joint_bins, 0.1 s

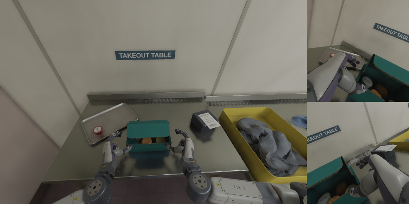R joints 27 49 -80 132 -45 -78 154, 461 -112 112, 72 56 -41, 68 -70 23, 70, tips 15 4 124, 24 90 125, 6 89 126, -10 40 64, -22 40 58. L joints 7 45 -57 132 -48 -66 145, 459 121 111, 72 -56 -40, -68 -70 -24, 67, tips 15 -6 125, 24 -90 125, 6 -86 125, -10 -40 61, -22 -40 55. Torso joints 794. Camera 134 -4 616, 77 -3 -63, -4 -100 0

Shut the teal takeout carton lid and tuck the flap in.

137 139 132 133 149 137 115 188 128 128 128 128 128 128 128 128 128 128 128 128 128 128 128 133 139 130 131 142 137 122 187 128 128 128 128 128 128 128 128 128 128 128 129 128 128 128 128
